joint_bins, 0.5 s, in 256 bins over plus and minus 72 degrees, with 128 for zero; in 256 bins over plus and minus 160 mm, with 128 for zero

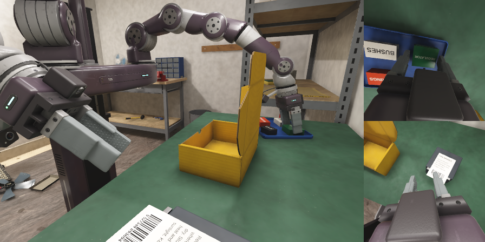R joints 52 32 22 123 -76 -49 -5, 396 -347 1016, 71 28 -65, 46 -88 12, 44. L joints 7 69 23 36 0 38 15, 654 261 888, 25 3 -97, 36 -93 6, 73. Torso joints 805. Base. Camera 582 -517 1126, -42 86 -29, 90 43 -2

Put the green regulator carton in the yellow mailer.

128 128 128 128 128 128 128 121 128 128 128 128 128 128 128 188 128 128 128 128
